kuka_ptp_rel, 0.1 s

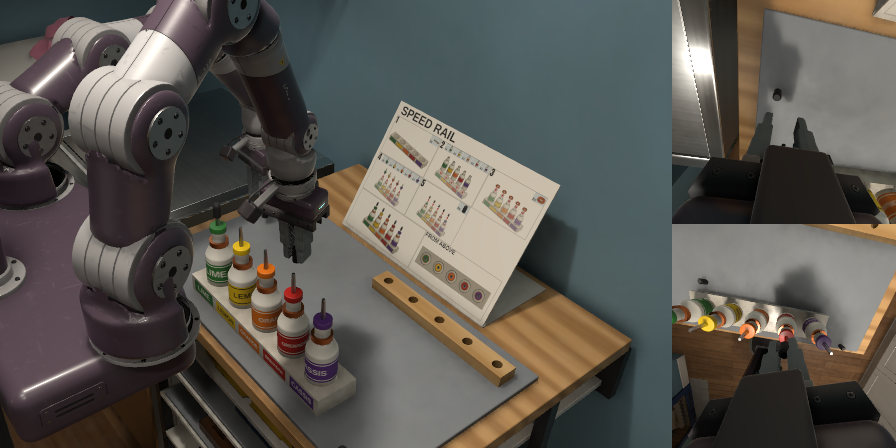R joints -20 7 36 110 0 21 -1, 370 -74 1099, 9 4 -100, 35 -94 0, 14. L joints 14 66 16 58 0 41 -14, 551 308 939, -2 0 -100, -1 -100 0, 32. Torso joints 875. Base. Camera -188 -831 1806, 53 63 -57, 78 -62 4

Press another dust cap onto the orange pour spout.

R: PTP_REL {A1 0.05, A2 -0.19, A3 0.04, A4 0.23, A5 0.02, A6 -0.10, A7 -0.07}
R: GRIP(0.0)
L: PTP_REL {A1 0.26, A2 2.26, A3 -1.12, A4 -2.34, A5 0.00, A6 1.19, A7 -0.26}
